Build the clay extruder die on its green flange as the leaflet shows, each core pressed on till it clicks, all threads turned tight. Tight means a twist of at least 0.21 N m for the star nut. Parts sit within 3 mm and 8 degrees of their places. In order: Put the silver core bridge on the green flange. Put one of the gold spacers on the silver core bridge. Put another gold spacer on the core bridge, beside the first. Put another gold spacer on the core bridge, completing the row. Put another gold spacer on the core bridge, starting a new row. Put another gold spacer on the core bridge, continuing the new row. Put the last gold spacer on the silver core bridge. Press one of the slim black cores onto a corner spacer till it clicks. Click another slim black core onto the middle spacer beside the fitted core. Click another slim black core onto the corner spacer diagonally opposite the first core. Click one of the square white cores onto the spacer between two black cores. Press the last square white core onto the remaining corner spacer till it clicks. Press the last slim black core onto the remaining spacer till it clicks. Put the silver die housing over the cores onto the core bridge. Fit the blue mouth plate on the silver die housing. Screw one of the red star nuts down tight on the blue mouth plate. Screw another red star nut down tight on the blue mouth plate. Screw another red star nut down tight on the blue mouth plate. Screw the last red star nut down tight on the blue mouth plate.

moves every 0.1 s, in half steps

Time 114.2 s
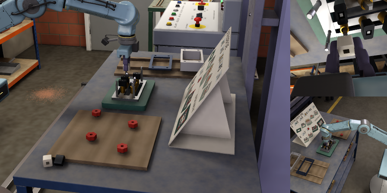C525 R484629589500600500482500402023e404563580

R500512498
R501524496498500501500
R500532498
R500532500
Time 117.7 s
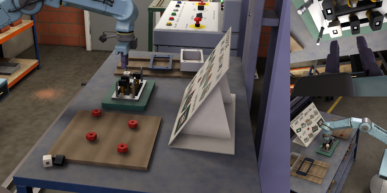C525 R481623583499600499484499401029e402560578

R464490409500490500500
R459508402502490500500
R458514400500490500500
R458518400500490500500e470474435
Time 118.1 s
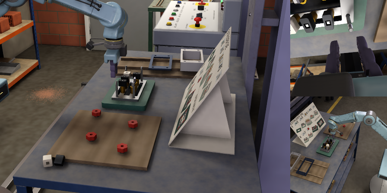C525 R472625561499600499491499400029e395550566

R458520398500490500500
R458520398500490500500
R458520398500490500500
R458518398500490500500
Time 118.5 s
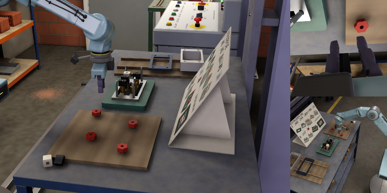C525 R463630539500600500499500400029e389547552

R458518400500492500500
R460518400500492500500
R458520400500490500500
R458520400500490500500
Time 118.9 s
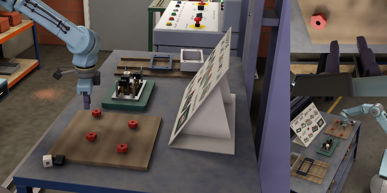C525 R453634517500600500506500400029e384546540

R458520398500490500508
R458518398500490500500
R458518398500490500500
R458518398500490500500
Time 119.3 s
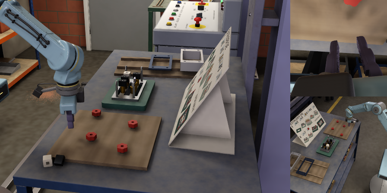C525 R444638495500600500514500401029e379549528

R460520400500492500500
R459518402498492500500
R462518409498492500500e475528447
R469514423500492500500
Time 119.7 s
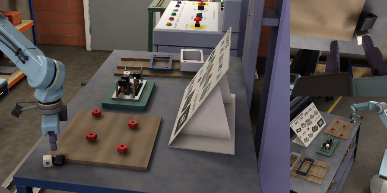C525 R435642474500600500520500402037e374555517

R476510443500494500500
R488504471
hold
R500500500
hold
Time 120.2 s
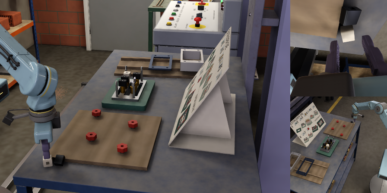C525 R433643469500600500522500403037e372558512

hold
hold
R501510496500500500493
R501522494
R501528494
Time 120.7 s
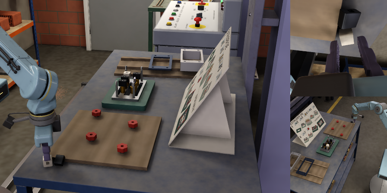C525 R433646468500600500522500403030e372560512

R500526498
R500516498
R501506496500498498470
R501500496
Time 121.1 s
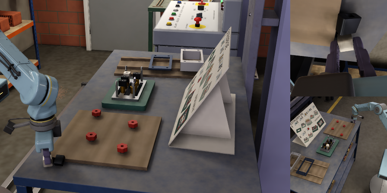C525 R433649467500600500523500403022e373562511

R500500498500500500500
hold
hold
hold
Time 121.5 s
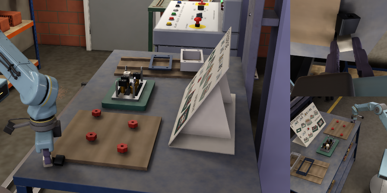C525 R433649467500600500523500403021e373562511

hold
R500498500
R500494500
R500474500
R501456502500506500500
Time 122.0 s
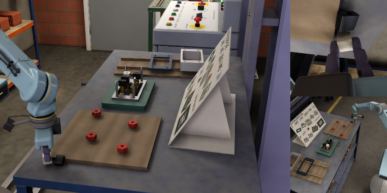C525 R433645467500600500522500403021e373561511

R506448518500530500500
R514458538500556500500
R521480552500574500500
R524502555502584500500
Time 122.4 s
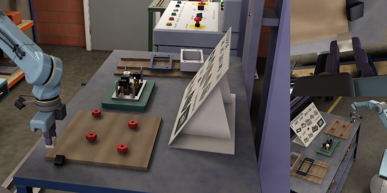C525 R436638476501600500478500403021e374554518

R526516557501588502500
R523522559500590502500
R520528548500572500500
R511534531500548500500
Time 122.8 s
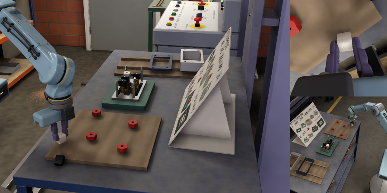C525 R441643487500600500428500431021e381553527

R505526514500524500500
hold
hold
R500502500500498500510
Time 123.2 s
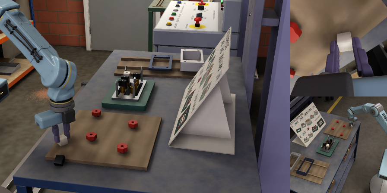C525 R441645488500600500423500436021e383554529

R500500500500500500506
R502498500
R502494500
R502478500500502498500
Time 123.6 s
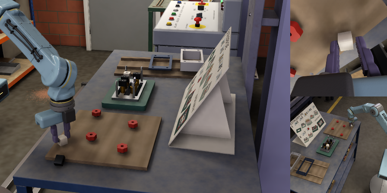C525 R442645488500600500423500436027e383554529

R500464500503508497500
R500466498515528487500
R501480494525548479500
R502490492534560477500
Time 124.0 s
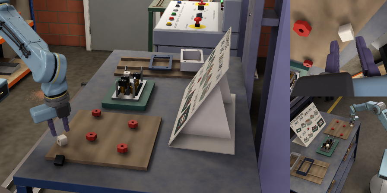C525 R442639487513599511410516459027e378551526

R503494495538562478500
R502498492542562479500
R502500492547560482512
R502500492550558487500
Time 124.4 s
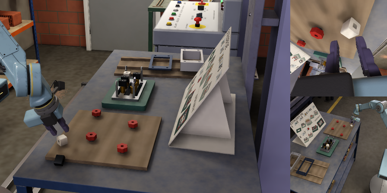C525 R443638486536588530407534511030e371551517

R502500492554556490500e466522451
R502500492557552493500
R500500492561548494500
R502500492563544496500
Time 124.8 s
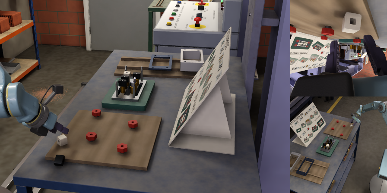C525 R443638484555569547422523558039e365557508

R500500492558538499500
R500500492549530501500
R499500496537520500500
R499500498518510500500
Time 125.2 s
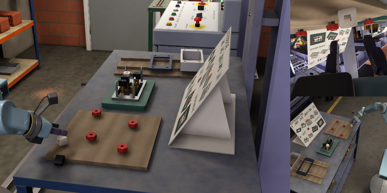C525 R443638483566552555436500577039e362563501

R500502498506502499500
hold
hold
hold
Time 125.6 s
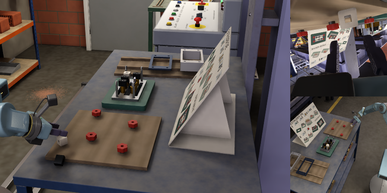C525 R443638483566551555436500577039e362564501

R497516505500502500492
R494532507
R495538505
R498536501
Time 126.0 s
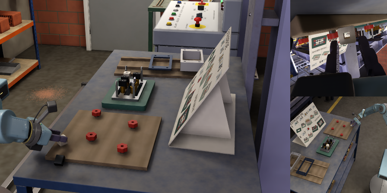C525 R442644484566551555436500577031e362566500

R498524501
R497508503498500500469
hold
R500498502500500500500
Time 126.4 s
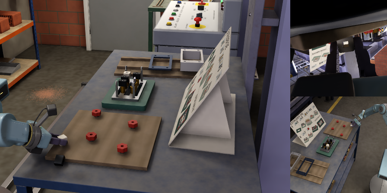C525 R441646484566551554436500577023e362567499

hold
hold
hold
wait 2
R502496500
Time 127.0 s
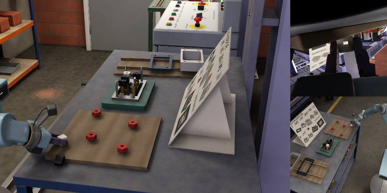C525 R441646484566551554436500577023e362567499

R503480505496498499500
R507466514491496496500
R519462539472488487500
R534468564453478481500
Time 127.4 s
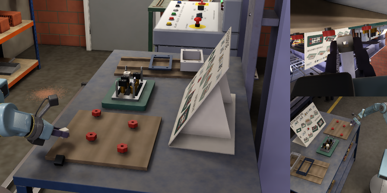C525 R444641488566554552433511574023e362561503

R545472580443470478500
R546476583439466480500e513450548
R546478585437464481500
R546478585437464481500
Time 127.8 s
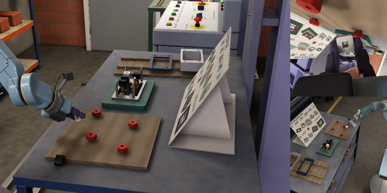C525 R454635505564565541423549542023e365550513

R547480587438462483500
R547480587440460486500
R546478585439458488500
R546478585439458490500
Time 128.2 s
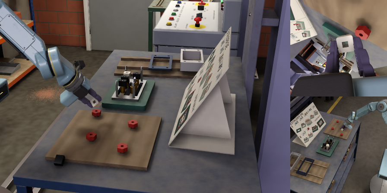C525 R464631524561574528425565490023e371543527

R546478585440458492500
R548478585442456495500
R548478583443454497500
R546478583443454499500
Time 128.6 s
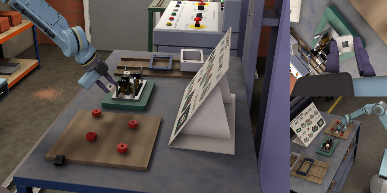C525 R475626543557581513440552439023e379538548

R546478585442454501500
R546480585443454505500
R545494580445454508500
R542508576449456509500
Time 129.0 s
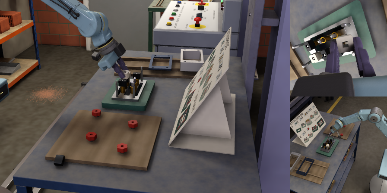C525 R485622561552585497468517407023e387540573

R527526550466470506500
R513536524485486503500
R505526505496496501500
hold
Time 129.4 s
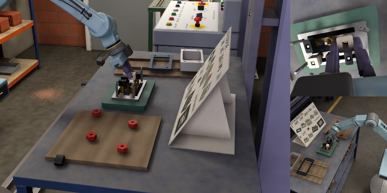C525 R490628568550586491482500402023e392545581

hold
hold
hold
hold
R500510498
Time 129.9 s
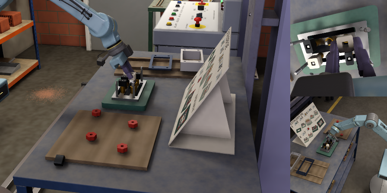C525 R489628568550586491482500402023e392545581

R503522497
R502530499
R500530500
R500524500
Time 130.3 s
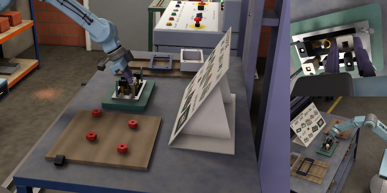C525 R490633568550586491482500402023e394547581

R502516499
R500508500
hold
R500506500500500500500
hold
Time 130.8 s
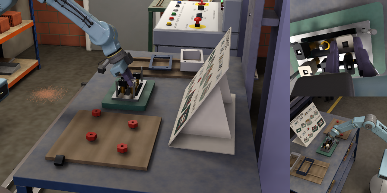C525 R490635568551585491482500402023e395548581

hold
R502512499
R504518499
R504520499
hold
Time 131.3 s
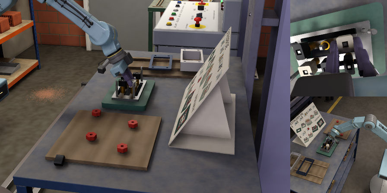C525 R490635568551585490482500402023e395548581

hold
R502510500
R500500500
R500498500
